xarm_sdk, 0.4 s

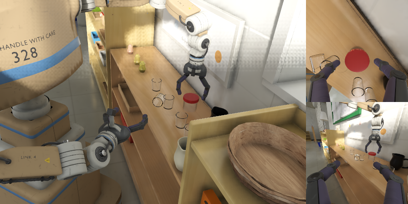R 356 88 142, -12 99 -5, 99 12 0, 84, tips 0 -51 146, 0 50 146. L 455 429 73, -1 0 -100, 100 9 0, 86, tips 0 51 146, 0 -51 147. Camera 734 -549 655, -36 77 -53, 89 45 4
right.set_servo_cartesian([356.1, 88.4, 142.4, 177.9, -86.8, 99.1])
right.set_gripper_position(566)
right.move_thumb(0.0, -50.6, 145.8)
right.move_index(0.0, 49.9, 146.5)
left.set_servo_cartesian([455.3, 429.5, 73.5, -179.7, -0.1, 95.3])
left.set_gripper_position(579)
left.move_thumb(0.0, 51.4, 146.0)
left.move_index(0.0, -51.2, 146.5)

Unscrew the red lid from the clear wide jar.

right.set_servo_cartesian([356.2, 88.3, 142.4, 177.9, -86.9, 99.1])
right.set_gripper_position(570)
right.move_thumb(0.0, -50.7, 145.7)
right.move_index(0.0, 50.2, 146.5)
left.set_servo_cartesian([454.5, 429.1, 64.7, -179.8, -0.1, 95.4])
left.set_gripper_position(404)
left.move_thumb(0.0, 41.9, 146.0)
left.move_index(0.0, -31.8, 146.5)
